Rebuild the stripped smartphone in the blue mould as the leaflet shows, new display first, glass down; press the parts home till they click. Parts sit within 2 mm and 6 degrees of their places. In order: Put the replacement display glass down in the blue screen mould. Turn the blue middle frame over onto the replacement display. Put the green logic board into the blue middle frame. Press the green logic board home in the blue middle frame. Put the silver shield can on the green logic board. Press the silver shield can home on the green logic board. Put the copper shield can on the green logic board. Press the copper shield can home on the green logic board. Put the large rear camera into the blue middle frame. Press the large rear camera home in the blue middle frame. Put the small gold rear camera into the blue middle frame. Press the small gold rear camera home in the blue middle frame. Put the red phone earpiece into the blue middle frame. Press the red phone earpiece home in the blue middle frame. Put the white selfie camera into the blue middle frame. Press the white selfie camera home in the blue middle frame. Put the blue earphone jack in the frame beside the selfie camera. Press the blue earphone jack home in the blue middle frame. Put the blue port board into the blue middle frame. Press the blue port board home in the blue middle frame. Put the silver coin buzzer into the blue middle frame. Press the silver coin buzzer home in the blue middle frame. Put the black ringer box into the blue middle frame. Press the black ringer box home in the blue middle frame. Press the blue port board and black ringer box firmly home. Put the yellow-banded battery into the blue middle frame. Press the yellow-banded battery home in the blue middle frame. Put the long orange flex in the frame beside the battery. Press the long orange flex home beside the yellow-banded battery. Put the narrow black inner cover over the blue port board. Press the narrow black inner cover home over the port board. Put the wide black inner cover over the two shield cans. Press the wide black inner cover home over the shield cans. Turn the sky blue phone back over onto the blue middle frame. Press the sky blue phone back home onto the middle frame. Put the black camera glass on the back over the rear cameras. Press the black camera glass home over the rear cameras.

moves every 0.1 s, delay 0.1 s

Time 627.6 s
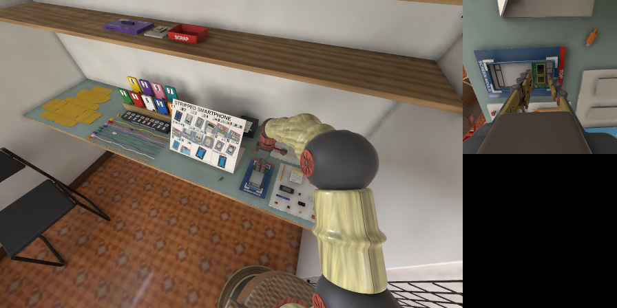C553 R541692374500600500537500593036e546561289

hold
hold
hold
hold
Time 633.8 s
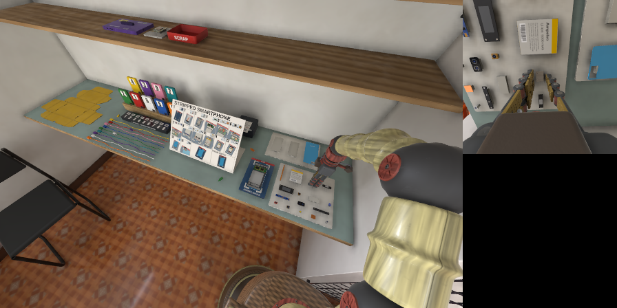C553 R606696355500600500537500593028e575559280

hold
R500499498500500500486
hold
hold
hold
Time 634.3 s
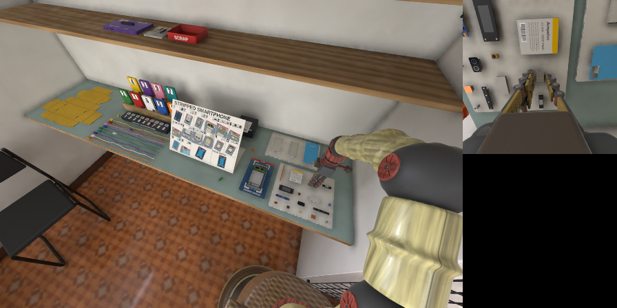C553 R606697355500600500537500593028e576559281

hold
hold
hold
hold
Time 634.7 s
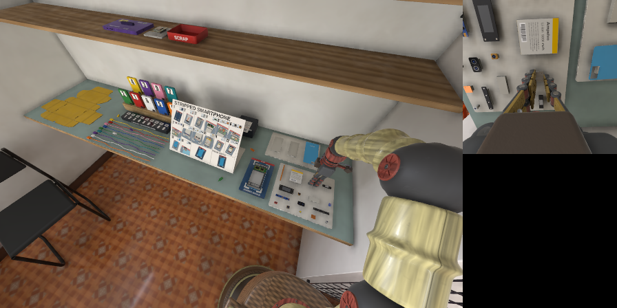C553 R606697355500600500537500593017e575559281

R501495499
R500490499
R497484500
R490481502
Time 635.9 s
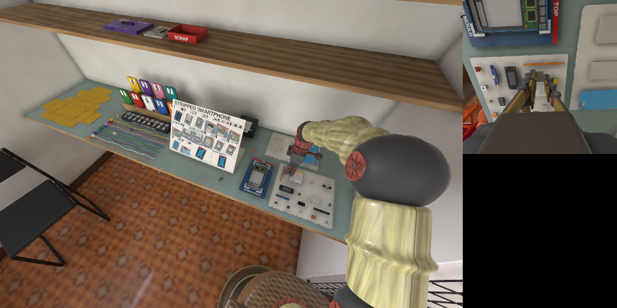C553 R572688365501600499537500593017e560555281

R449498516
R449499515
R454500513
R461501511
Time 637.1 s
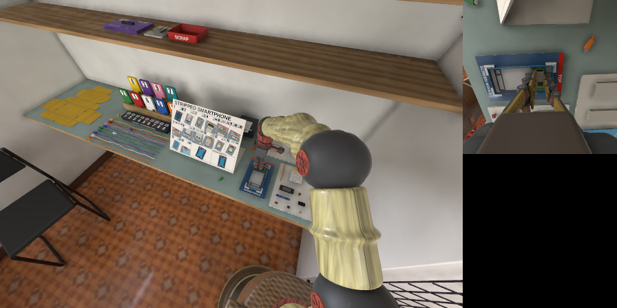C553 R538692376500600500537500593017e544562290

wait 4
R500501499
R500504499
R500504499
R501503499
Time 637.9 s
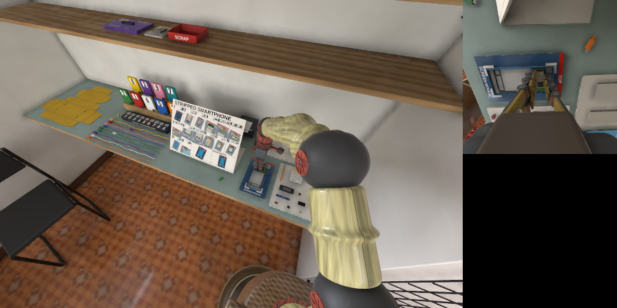C553 R538693376500600500537500593017e544562291

hold
R500500498
R500500499
hold
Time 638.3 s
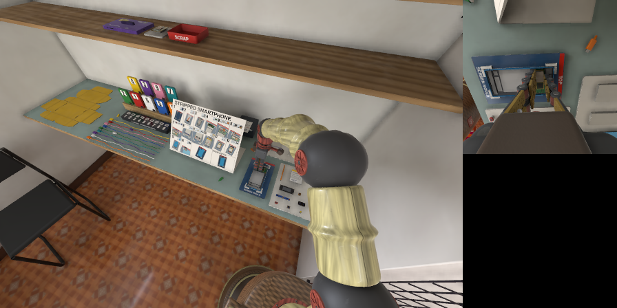C553 R538695376500600500537500593017e544563291

hold
hold
R500498498
R500498498501500500510
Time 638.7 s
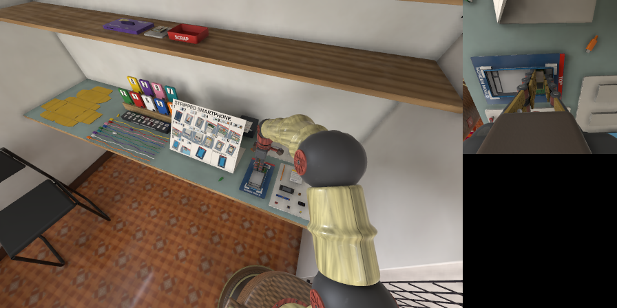C553 R538695376500600500537500593017e544563291

R501498498500500500507
hold
hold
hold
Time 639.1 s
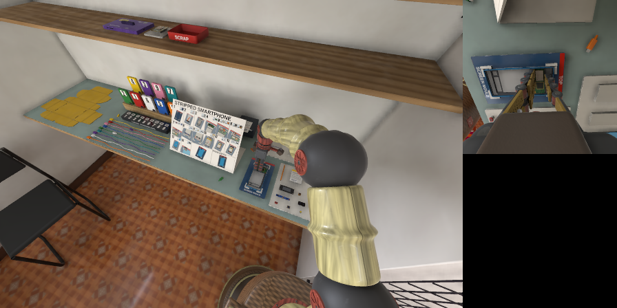C553 R538695376500600500537500593024e544563291

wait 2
R500497498
R500495498
R500492499
R500491499
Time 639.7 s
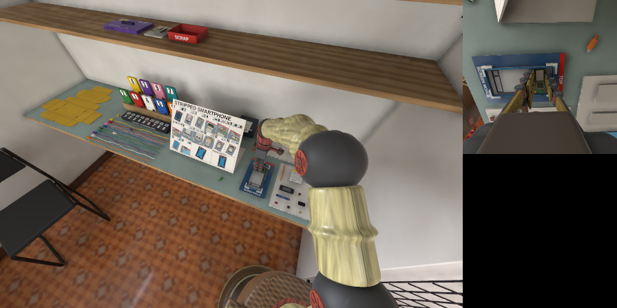C553 R538694376500600500537500593024e544563291

hold
hold
hold
hold
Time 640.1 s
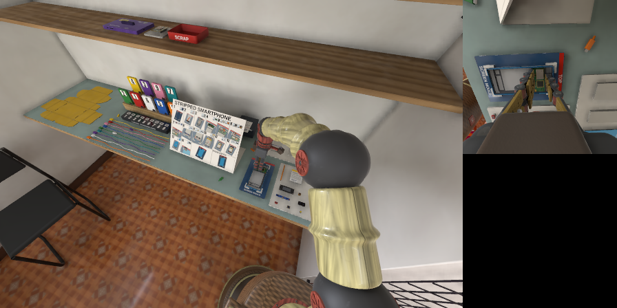C553 R538693376500600500537500593024e544562290

R500498499501500501476
hold
R501498498500500500500
hold
hold
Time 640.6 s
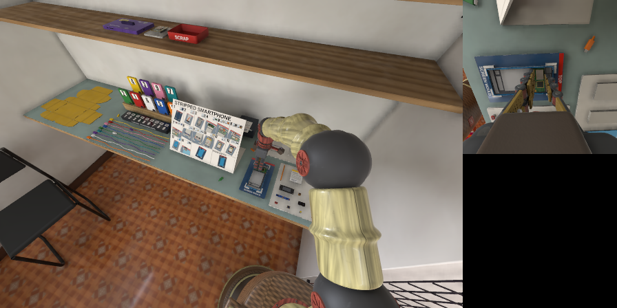C553 R538693376500600500537500593020e545562290

hold
hold
hold
hold
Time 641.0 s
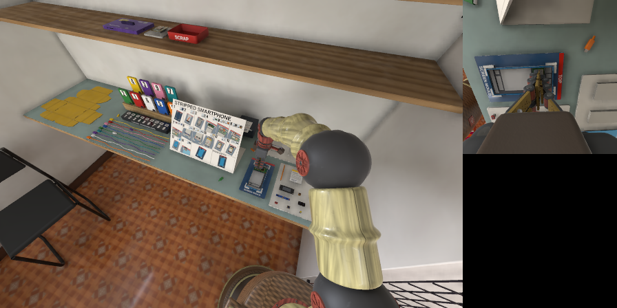C553 R538693376500600500537500593000e545562290

hold
R500501499
R500506499
R500509498
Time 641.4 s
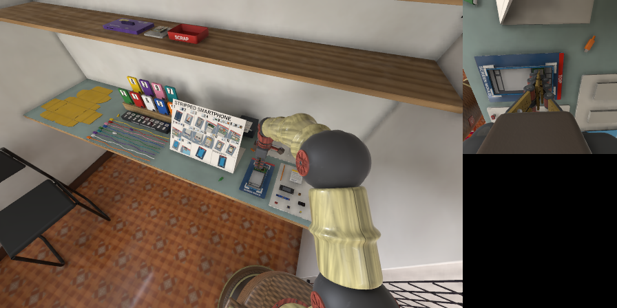C553 R538693376500600500537500593000e544562290

R501509498
R501508499
R501512499
R500516499
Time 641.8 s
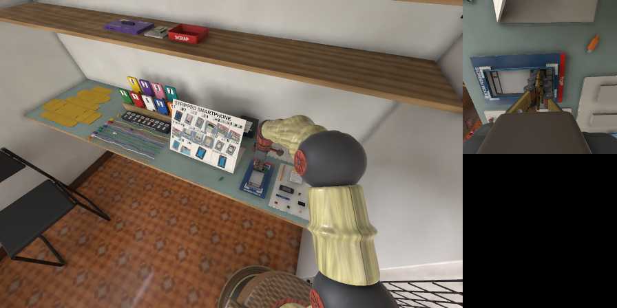C553 R538696377500600500537500593000e544564292

R500520499
R500522499
hold
hold
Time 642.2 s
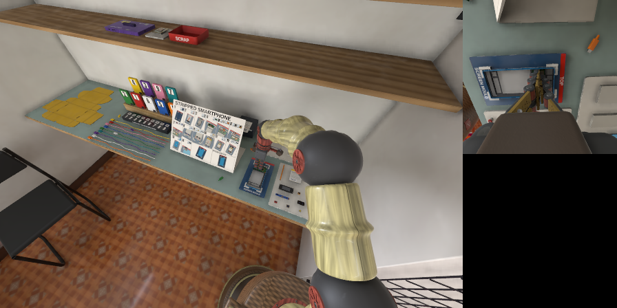C552 R538697379499600500537500593000e544565296

R500508499
R500495499
R500488498
R502483496501500500522
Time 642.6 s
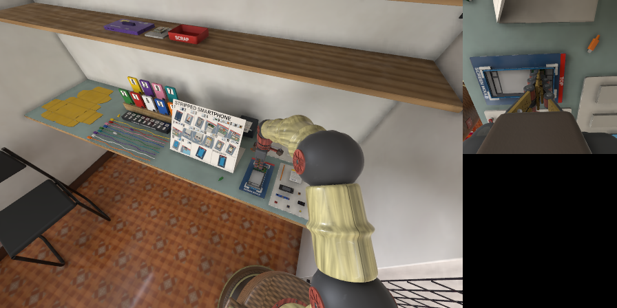C553 R538696377500600499537501593000e544564293

R507480489
R512481483
R520486476
R527492468
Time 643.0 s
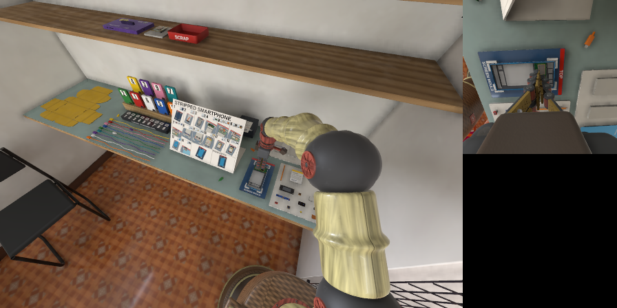C553 R541689373500600501537500593000e546559286

R532496462
R534497459
R535498459
R536498459
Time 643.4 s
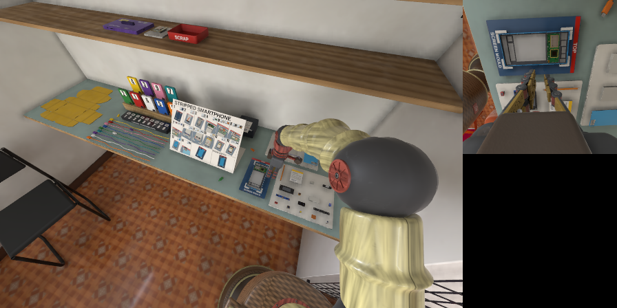C553 R553688358499600501537500593025e552551276

R536499458
R536499458
R535499458499500499500
R535498459
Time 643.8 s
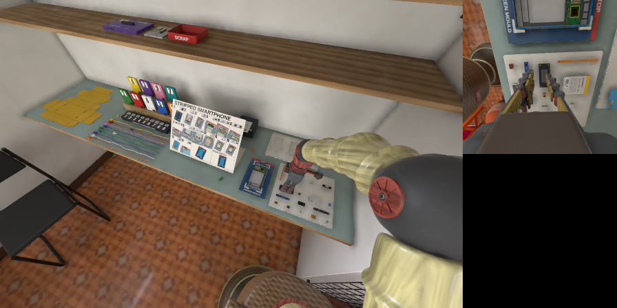C553 R569688340499600501537500593028e557546264

R536498458
R536499459
R532499462
R527499467
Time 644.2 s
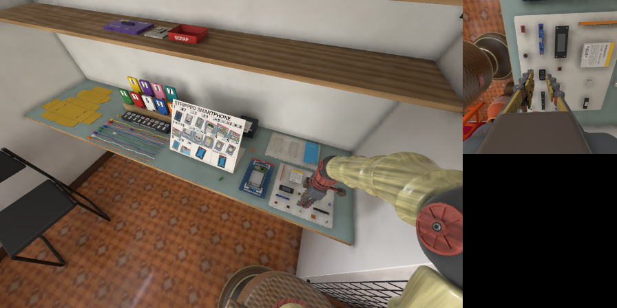C553 R584688323499600501537500593028e562543253

R522499475
R516500483
R509503491
R503505496e504500508
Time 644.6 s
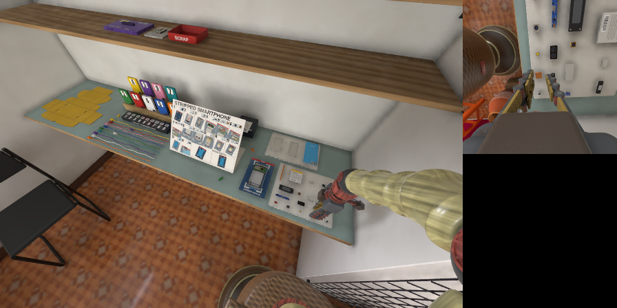C553 R594688312499600501537500593028e564541248

R501504498
hold
R500500499
hold
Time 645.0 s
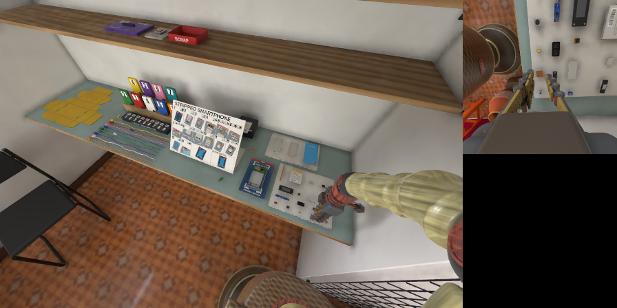C553 R594691311499600500537500593028e565542249

hold
hold
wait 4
R500505499
R500511498
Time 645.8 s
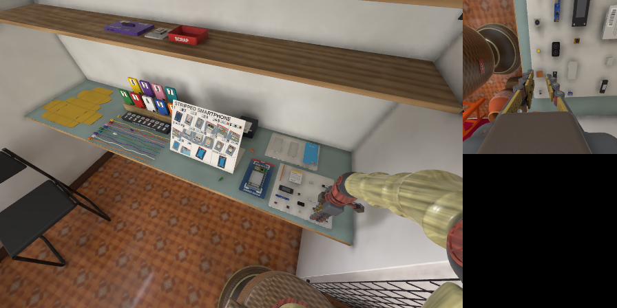C553 R594691311500600500537500593028e565542250

R499511498
R500508499
R500506499
R500504498
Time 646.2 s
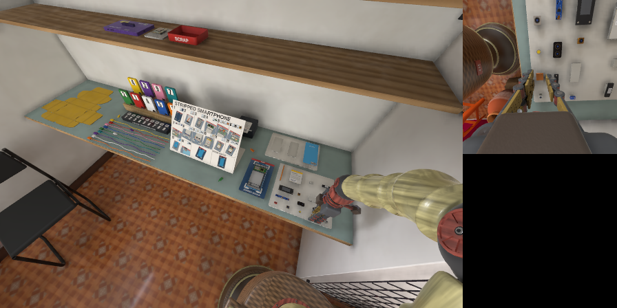C553 R594696311500600500537500593028e566544253

hold
R500500499
hold
hold
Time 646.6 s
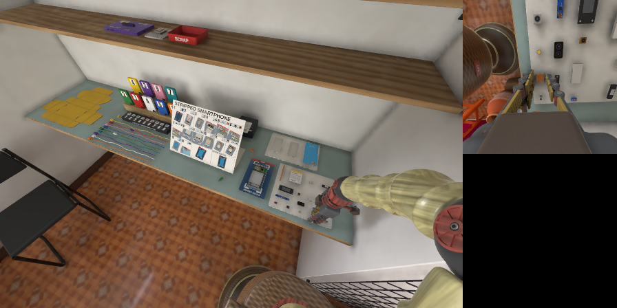C553 R594697311500600500537500593028e567545254

hold
R500498499500500500486
hold
hold
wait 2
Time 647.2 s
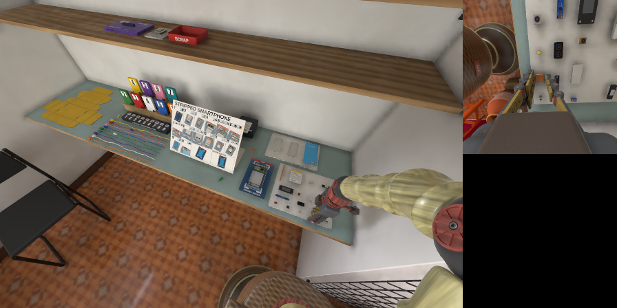C553 R594697311500600500537500593023e567545254

hold
hold
hold
R501495498
R500491499
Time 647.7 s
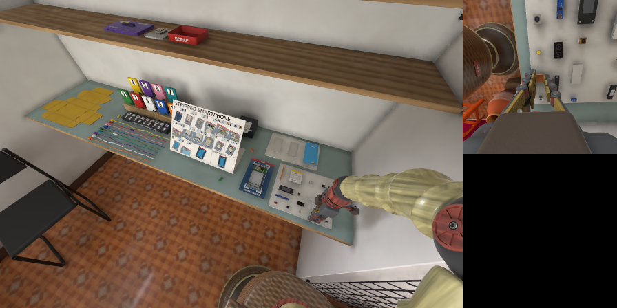C553 R594697311500600500537500593017e567545254

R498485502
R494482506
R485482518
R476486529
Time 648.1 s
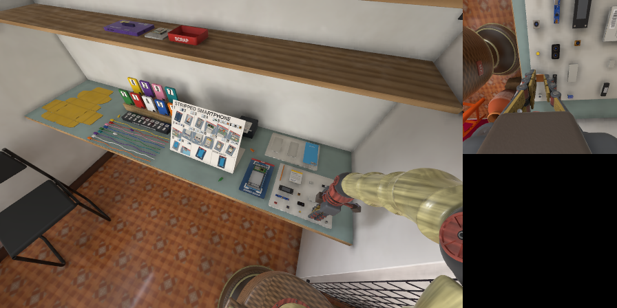C553 R593692313500600500537500593017e565543251

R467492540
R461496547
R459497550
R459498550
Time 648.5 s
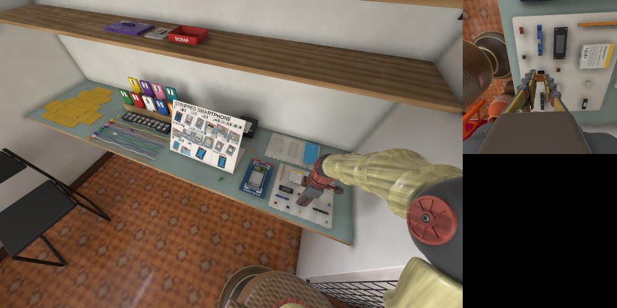C553 R579689329501600499537501593018e560544259

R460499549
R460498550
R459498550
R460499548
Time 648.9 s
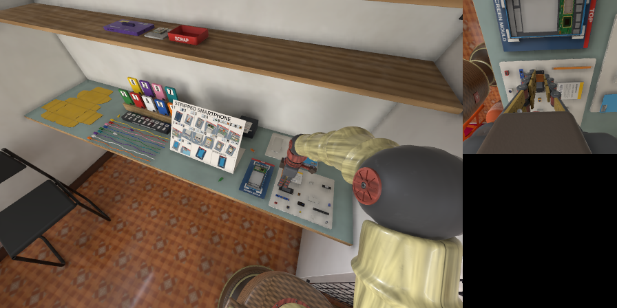C553 R562688351501600499537501593018e554550273

R466500542
R473501533
R481503523
R488504515
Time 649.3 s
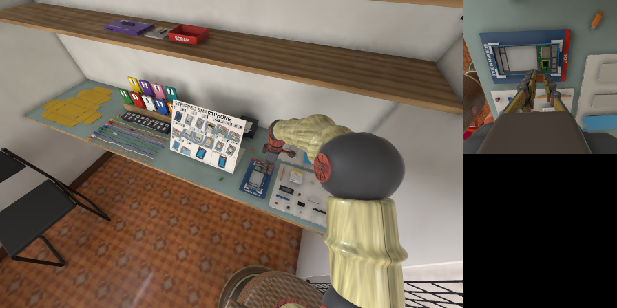C553 R547689369501600499537501593017e548557284

R495505508
R499506502
R501504499
R501501498
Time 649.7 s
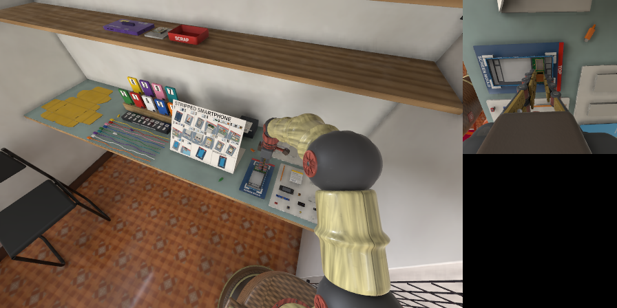C553 R543692374500600500537500593017e547561288

hold
hold
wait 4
R500501499
R500504499
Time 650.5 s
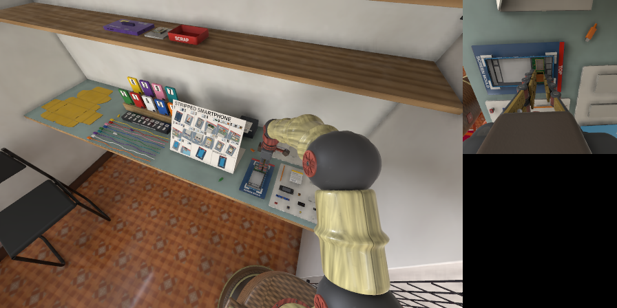C553 R543693374500600500537500593017e547561289

R500505499
R501503500
R501501499
R500500498
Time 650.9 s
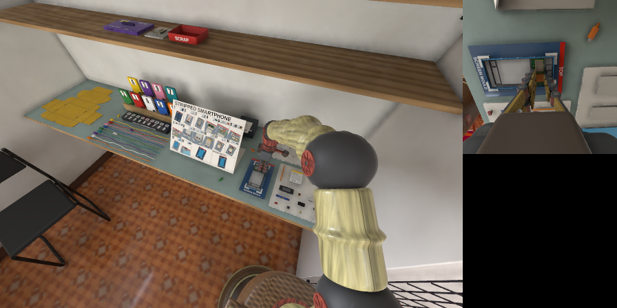C553 R543695374500600500537500593017e547562290

R500500498
hold
hold
hold
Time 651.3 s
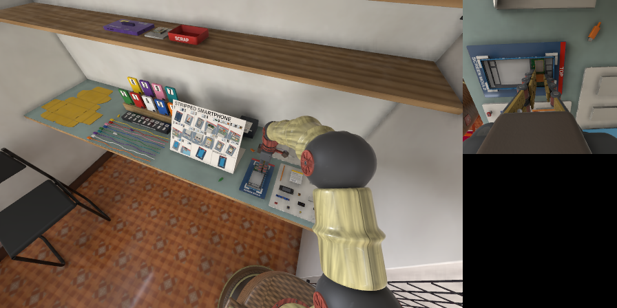C553 R543696374500600500537500593017e547563290

R500498499500500500510
R500498499500500500506
hold
hold
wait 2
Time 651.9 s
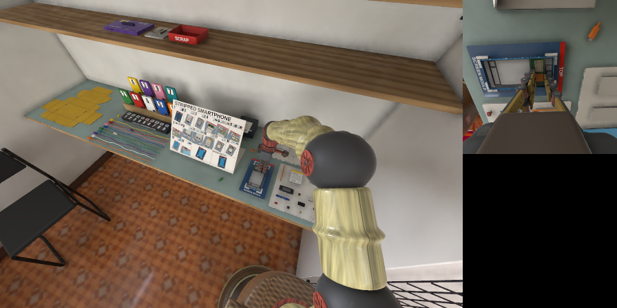C553 R543696374500600500537500593024e547563290

R501498498
R501496498
R500494498
R500492499
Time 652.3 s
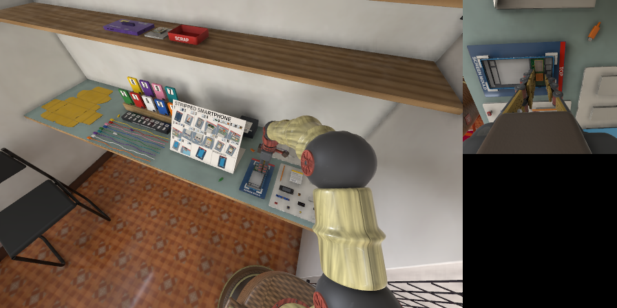C553 R543696374500600500537500593023e547562290

R500492499
hold
hold
hold
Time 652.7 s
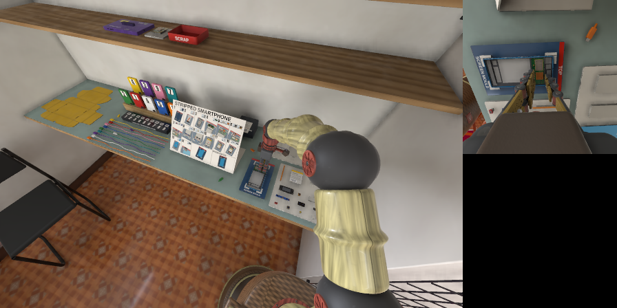C553 R543693374500600500537500593024e547561289

R500498499501500500476
hold
hold
hold
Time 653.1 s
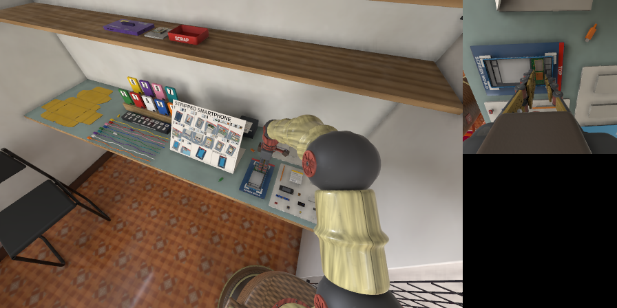C553 R543693374500600500537499593022e547561289

hold
hold
hold
hold
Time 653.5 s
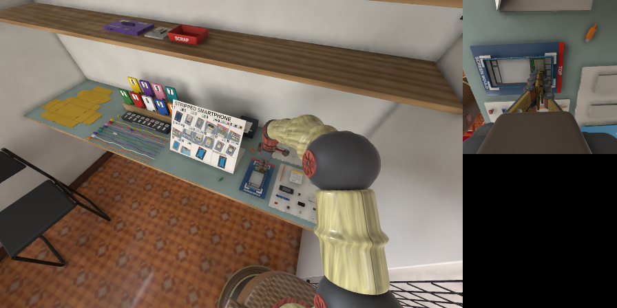C553 R543693374500600500537500593000e547561289

hold
R501498498
R501501498
R501507498
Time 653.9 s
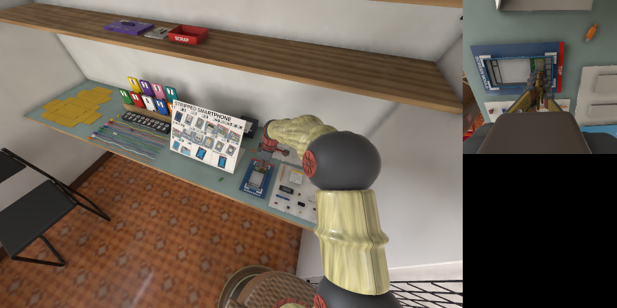C553 R543693374500600500537499593000e547561289

R500510498
R500509499
R500508499
R500511498
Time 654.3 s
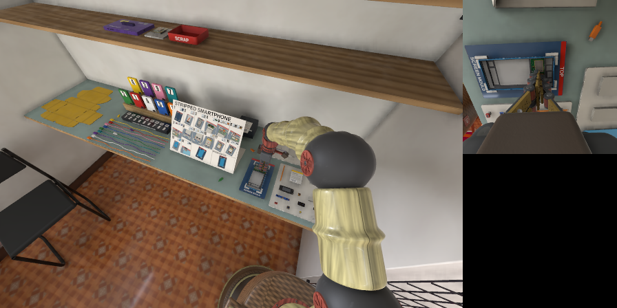C553 R543697374500600501537499593000e547563291

R500516499
R500520499499500500500
R500522499
hold
